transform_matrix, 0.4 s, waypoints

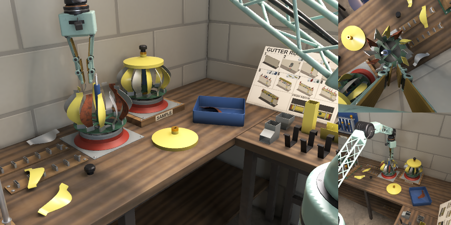R 1029 -44 1019, -2 -2 -100, 65 76 -3, 16. Base. Camera -42 624 1371, 64 -67 -38, -73 -69 -1
matrix: -0.762 0.647 -0.019 1.029 0.648 0.762 -0.024 -0.044 -0.001 -0.031 -1.000 1.019; gripper: 0.016
base: 0.000 0.000 0.000

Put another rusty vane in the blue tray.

matrix: -0.762 0.648 -0.011 0.989 0.647 0.762 0.031 -0.104 0.029 0.016 -0.999 1.033; gripper: 0.031
